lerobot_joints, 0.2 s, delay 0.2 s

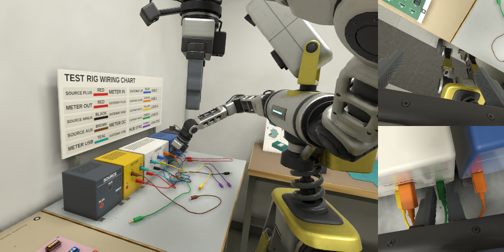R joints 73 77 -99 101 54 -46 57, 475 -442 56, 48 -13 -87, -28 -96 -1, 16. L joints 139 54 -101 106 -54 110 -125, 343 242 423, 0 0 -100, 0 -100 0, 110. Torso joints 481. Base. Camera 329 635 453, 5 -98 -20, -100 -7 6
{"right_j1.pos": 73.5, "right_j2.pos": 77.4, "right_j3.pos": -99.1, "right_j4.pos": 100.6, "right_j5.pos": 54.2, "right_j6.pos": -45.8, "right_j7.pos": 57.3, "right_grip.pos": 14, "left_j1.pos": 138.6, "left_j2.pos": 54.3, "left_j3.pos": -100.8, "left_j4.pos": 106.1, "left_j5.pos": -54.2, "left_j6.pos": 109.5, "left_j7.pos": -124.6, "left_grip.pos": 100, "t1.pos": 480.8, "forward.pos": 0.0, "left.pos": 0.0, "turn_left.pos": 0.0}

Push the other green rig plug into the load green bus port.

{"right_j1.pos": 78.2, "right_j2.pos": 82.6, "right_j3.pos": -94.6, "right_j4.pos": 109.1, "right_j5.pos": 58.8, "right_j6.pos": -55.0, "right_j7.pos": 53.8, "right_grip.pos": 14, "left_j1.pos": 138.5, "left_j2.pos": 54.3, "left_j3.pos": -100.8, "left_j4.pos": 106.1, "left_j5.pos": -54.2, "left_j6.pos": 109.5, "left_j7.pos": -124.7, "left_grip.pos": 100, "t1.pos": 480.7, "forward.pos": 0.0, "left.pos": 0.0, "turn_left.pos": 0.0}
